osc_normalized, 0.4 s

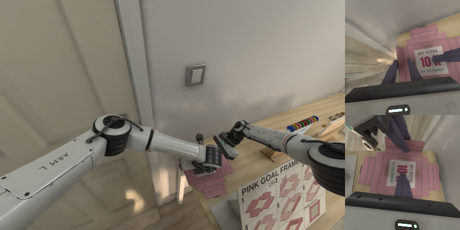R 550 -99 19, -20 49 -85, 93 37 0, 0. L 502 11 43, 38 30 -88, 41 -90 -13, 35. Base. Camera 154 15 612, 79 14 -60, 17 -99 0

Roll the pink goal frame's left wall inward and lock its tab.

[0.000, 0.000, 0.000, 0.000, 0.000, 0.000, 1.00, -0.001, 0.003, -0.001, 0.001, 0.009, 0.001, 1.00, 0.000, 0.000, 0.000]
